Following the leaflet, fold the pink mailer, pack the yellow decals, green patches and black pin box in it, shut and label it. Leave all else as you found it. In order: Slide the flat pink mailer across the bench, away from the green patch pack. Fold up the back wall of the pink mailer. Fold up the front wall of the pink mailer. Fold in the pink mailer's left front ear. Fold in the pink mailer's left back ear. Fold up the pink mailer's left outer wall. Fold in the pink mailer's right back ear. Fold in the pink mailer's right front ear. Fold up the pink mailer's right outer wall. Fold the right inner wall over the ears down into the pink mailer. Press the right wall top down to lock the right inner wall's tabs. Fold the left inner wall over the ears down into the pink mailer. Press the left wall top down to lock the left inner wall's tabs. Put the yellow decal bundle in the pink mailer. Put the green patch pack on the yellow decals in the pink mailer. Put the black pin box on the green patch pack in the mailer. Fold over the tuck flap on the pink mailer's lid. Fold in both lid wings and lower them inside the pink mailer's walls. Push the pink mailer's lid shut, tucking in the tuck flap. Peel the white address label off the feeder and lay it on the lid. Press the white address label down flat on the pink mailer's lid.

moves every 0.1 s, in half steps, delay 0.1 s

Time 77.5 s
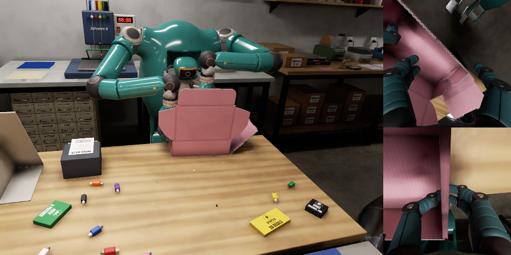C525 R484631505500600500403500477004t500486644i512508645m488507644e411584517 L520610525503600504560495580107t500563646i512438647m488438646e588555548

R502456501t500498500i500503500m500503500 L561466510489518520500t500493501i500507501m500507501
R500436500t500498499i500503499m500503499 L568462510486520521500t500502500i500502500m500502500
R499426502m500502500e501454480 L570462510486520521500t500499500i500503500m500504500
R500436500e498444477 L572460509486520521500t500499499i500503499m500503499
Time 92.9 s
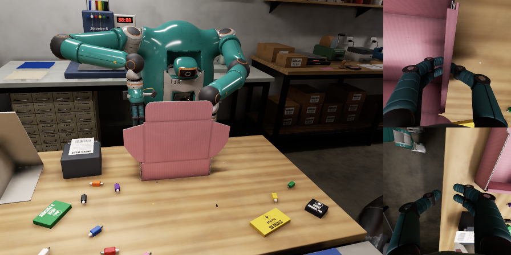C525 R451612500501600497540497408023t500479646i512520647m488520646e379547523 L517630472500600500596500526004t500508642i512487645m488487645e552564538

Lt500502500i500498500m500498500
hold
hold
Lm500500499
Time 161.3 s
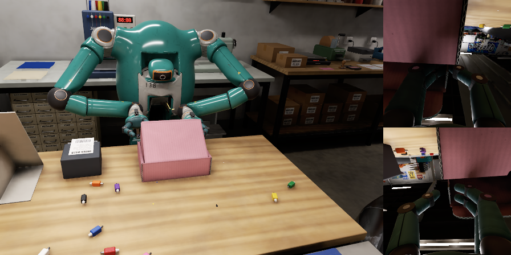C525 R456612477526500403597498526028t500477645i512522647m488522646e373593509 L514614482526500404596501526000t500508644i512494646m488493646e567584541

R446484415503480497500t500497500e417400495
R466490410519484490500e442406492
R481484426542500479500e468422488
R491480444558514471500t500496500i500504500m500504500e485432486
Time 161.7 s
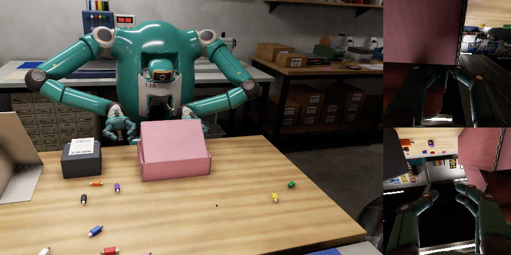C525 R445609462537505407593493536033t500474645i512524647m488525646e356575508 L513614482526501404596501526000t500508644i512494646m488493646e567584541

R496480458563520468500e494436484
R497478462565520468500e497432485
R496486464567520471500m500501500e497434487
R496480466565522470500t500497500i500503500m500503500e498434489
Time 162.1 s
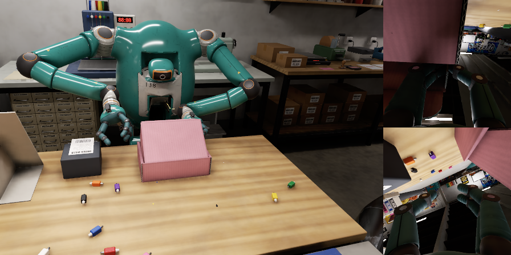C525 R444605452531538413591460514040t500471645i512528647m488528646e354560505 L513614482526500404596501526000t500508644i512494646m488493646e567584541

R498476473565522470500m500503500e500436492
R503472480565522468500e503440495
R509464490565522468500
R515456499565520468500t500496500i500504500m500504500
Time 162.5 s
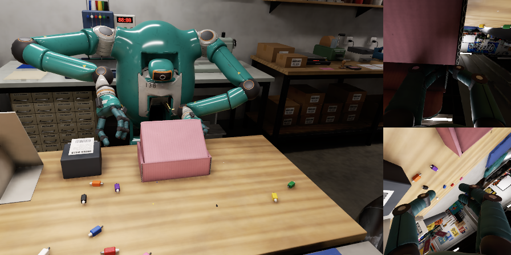C525 R443601446530568434578443476045t500468645i512530647m488531646e354547503 L514614482526501404596501526000t500508644i512494646m488493646e567584541

R519454509567520469500
R521450513565520468500
R524450518565520468500
R533454526565520468500t500497500i500504500m500504500
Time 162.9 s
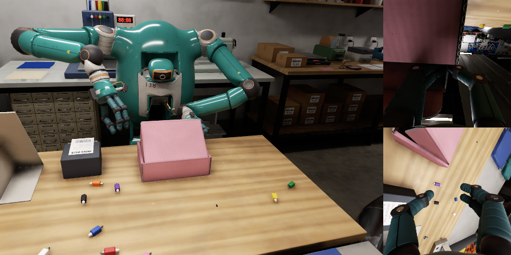C525 R447592447539584461561445443051t500465645i512533647m488533646e357539502 L513614482526500404596501526000t500508644i512494646m488493646e567584541

R549458536565520468500t500497500m500503500
R563472548558518473500
R576492559546514478500
R585506568535512484500t500496500i500503500m500504500e529518482
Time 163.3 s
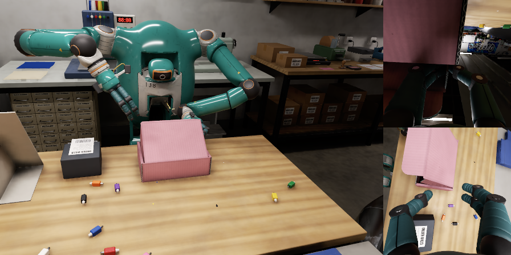C525 R458582456557582498538471412057t500462645i512537647m488536646e362541498 L513614482526501404596501526000t500508644i512494646m488493646e567584541

R586512570528510486500e529516480
R585512566526508486500m500503500e533520481
R584520561524508487500t500499500
R580524552517506490500
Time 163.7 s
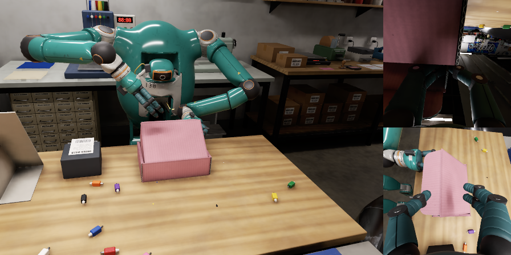C525 R476584471566574512528490405063t500459645i512539647m488540646e369545494 L513614482526501404596501526000t500508644i512494646m488493646e567584541

R570538535
R561542521504502499500
R550542514
R535540508
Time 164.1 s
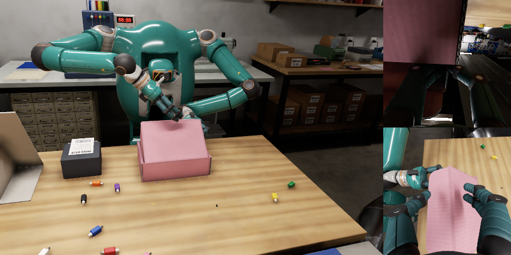C525 R492590479569570516525497403063t500459645i512539647m488540646e379551490 L514614482526500404596501526000t500508644i512494646m488493646e567584541

R514536503
R502524500
R498512500
hold
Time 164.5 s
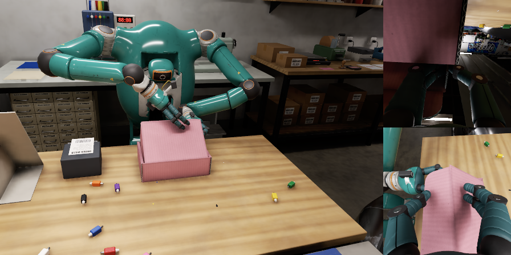C525 R496597480570570516525497403064t500459645i512539647m488540646e383555489 L513614482526501404596501526000t500508644i512494646m488493646e567584541

hold
R500502500500500500500
Lt500489494i500508496m500509496
Lt500499500i500501500m500501500e502510509
Rm500499501 Lt500502500i500499500m500499500
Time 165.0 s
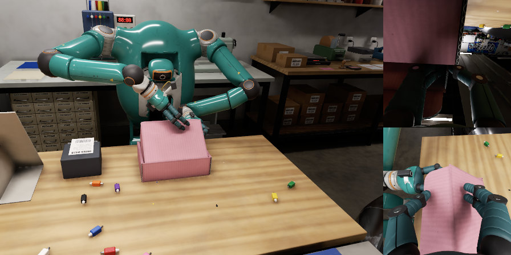C525 R496598480570570515525497403064t500459645i512539647m488541646e383555489 L513614482526501404596501526000t500508644i512493646m488493646e567584541

Lt500502500i500497500m500497500
Rm500498501 Lt500503500i500496500m500496500
Rm500498500 Lt500508500i500491500m500491500
Lt500511500i500490500m500490500
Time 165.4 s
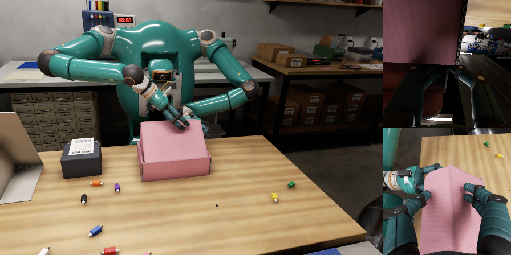C525 R496598480570570515525497403064t500459645i512539647m488541647e383555489 L513614482526500404596501526003t500511645i512491646m488490646e567585542

Lt500508500
Rm500498500
Li500497501
Lt500501501
Le502510509
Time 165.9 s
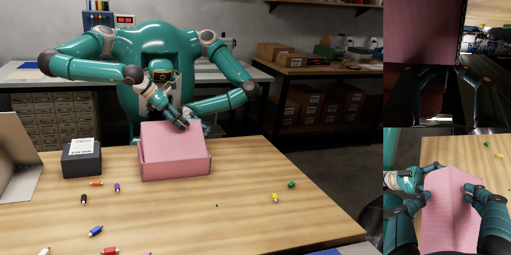C525 R496598480570570515525497403064t500459645i512539647m488541647e383555489 L514614482527500404596501527022t500521645i512481646m488480646e567585542

Rm500497499 Le505516515
hold
L497500514e502518519
L490500535e502534533
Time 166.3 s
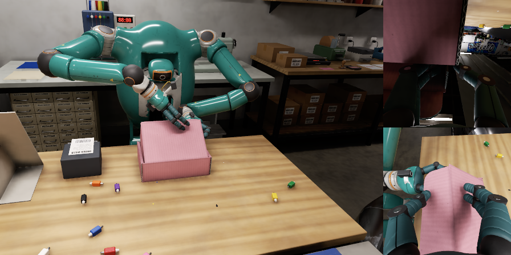C525 R496598480570570515525497403064t500459645i512539647m488540646e383555489 L514614482527500404596501527024t500521646i512480647m488480646e568587544

Rm500498500 L490500549t500503500i500497500m500497501e505540540
L499496549e512532544
L525490535498504500500e537514558
L560480514498508500500m500498500e571478566
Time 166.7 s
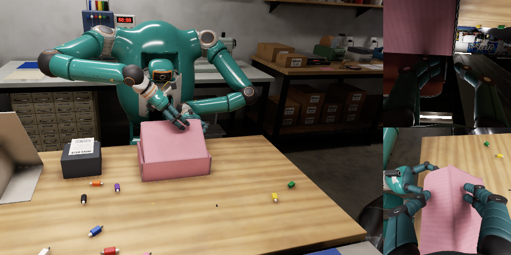C525 R496598480570570516525497403064t500459645i512539647m488540646e383555489 L512613491526501404596501526028t500523646i512478647m488478647e569595552

L584482485502514500500t500503500i500497500m500497500
L587488453504522501500
L578494430517524508500t500504500i500496500m500496500
Rm500498501 L566496421540520520500e557372510
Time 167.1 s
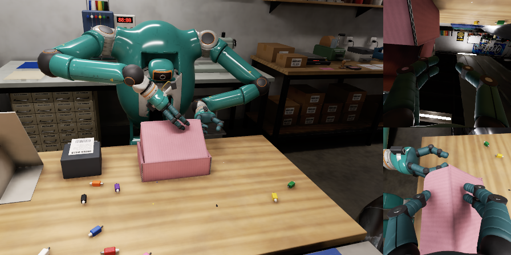C525 R496598480570570515525497403063t500459645i512539647m488540646e383555489 L527610488516501401599502516033t500526646i512475647m488476647e585583564

Rm500499501 L553494426555516528500t500504500i500495500m500495500e541368500
L540494436559512528500e526378496
L532498442558510526500t500504500i500496500m500495500e509394488
L523498448552510525500t500504500i500497500e495404476
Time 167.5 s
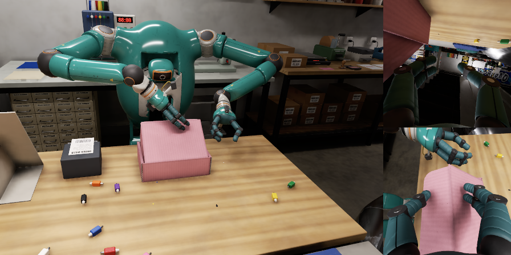C525 R496598480570570515525497403063t500459645i512539647m488540647e383555489 L539610473501536407599515506042t500530646i512471647m488471647e595557564

L515502454546508523500e486412466
L512502460540506520500t500504500i500496500m500497500
Rm500499500 L505502470532504514500
L503500480520504509500
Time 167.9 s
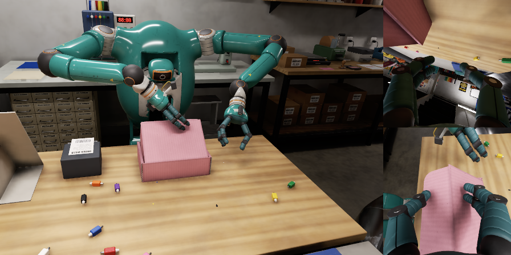C525 R496598480570570515525497403063t500459645i512539647m488540647e383555489 L542611463487564424595529508049t500534646i512468647m488468647e592538558

L499506485517504508500e474454469
Rm500499499 L501504486515502508500e469450466
L497506487517502506500
L497508487517502506500
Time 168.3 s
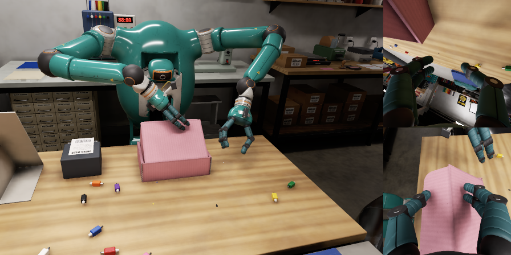C525 R496598480570570515525497403064t500459645i512539647m488540647e383555489 L542611459480572434593535509053t500536646i512466647m488466647e587528551

L505498481513500505500e455454463
L512496476510498502500e480488481
L507502481513500505500t500502500i500497500m500497500e504526493
L497514479526504512500e511562490
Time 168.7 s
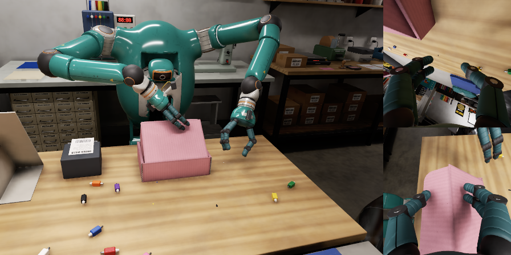C525 R496598480570570516525497403063t500459645i512539647m488540646e383555489 L543612455477578441592537512053t500536646i512465647m488466647e579520544

L491516467535506517500
Rm500499501 L482518463539508519500i500500499
L469524468539508519500t500504500i500497500m500496500
L455528473537506519500
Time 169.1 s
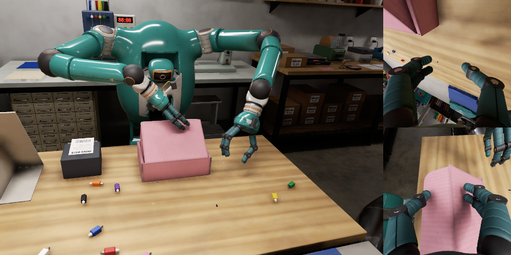C525 R496598480570570516525497403064t500459645i512539647m488540646e383555490 L541615449466586462588543518057t500537646i512463647m488464647e578535538

L446530477535504517500i500497500
L433534486530504513500
L423538496520504509500e428536458
L433534507511502505500
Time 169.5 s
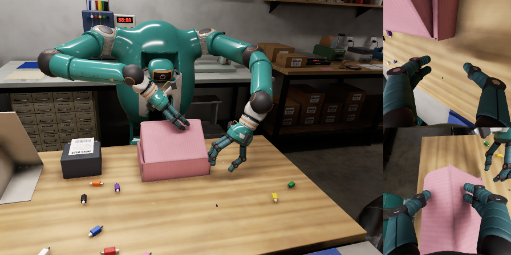C525 R496598480570570515525497403064t500459645i512539647m488540647e383555490 L528621445453587486583549526063t500541646i512460647m488460647e561549525

L457520515
Rm500498500 L482508516
hold
hold
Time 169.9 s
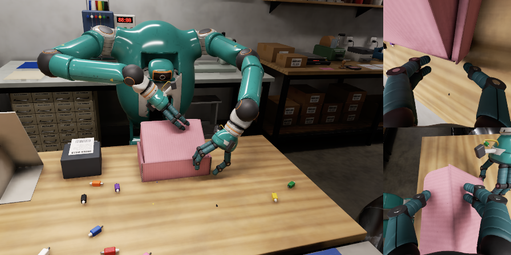C525 R496598480570570515525497403064t500459645i512539647m488540647e383555489 L518626448451587491582550527063t500541646i512460647m488460647e558550523

hold
Rm500498499
L500500500
hold
L500500498
Rm500498500
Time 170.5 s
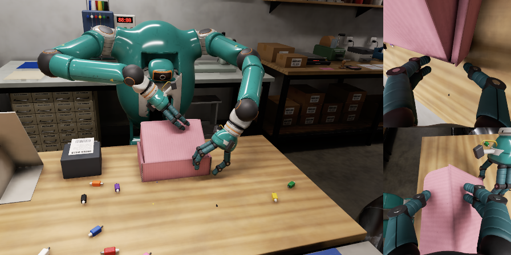C525 R496598480570570516525497403064t500459645i512539647m488540646e383555489 L518626448451587491582550527063t500541646i512460647m488460647e558550523

hold
L500500502
hold
R500506500490500498500e496492501
R501516496472500495500
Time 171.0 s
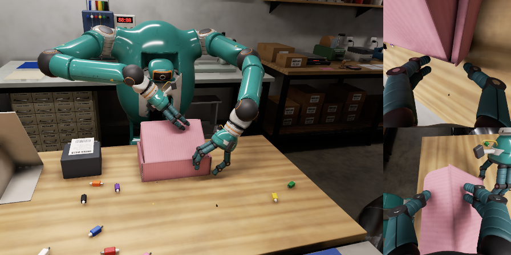C525 R496598480570570516525497403064t500459645i512539647m488540646e383555489 L518626448451587491582550527063t500541646i512460647m488460647e558550523

R500526490465500494500
R504534482465500494500m500499501
R506536477475500494500
R507534471486500497500m500501501
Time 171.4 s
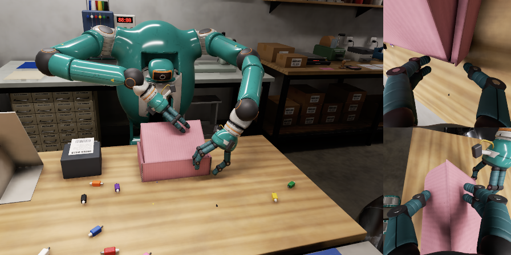C525 R496602479572569502524478406063t500459645i512539647m488539646e381555490 L518626448451587491582550527063t500541646i512460647m488460647e558550523

R503536480488500497500m500501500
R500536502479500495500
R497526514489500502500t500503501e498506501 L500500500
R498508508513502513500e519476490
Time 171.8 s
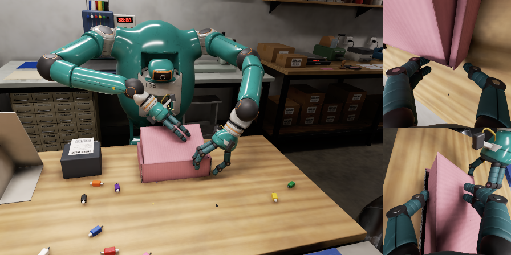C525 R497610475575566492524462410066t500457645i512539647m488540647e380560491 L518626448451587491582550527064t500541646i512460647m488460647e558550523

R502494499532502522500t500502500i500499500m500498500
R504492499540502524500t500506499i500496499m500493499
R502494499543502527500m500494500
R502496500545502527500i500496500
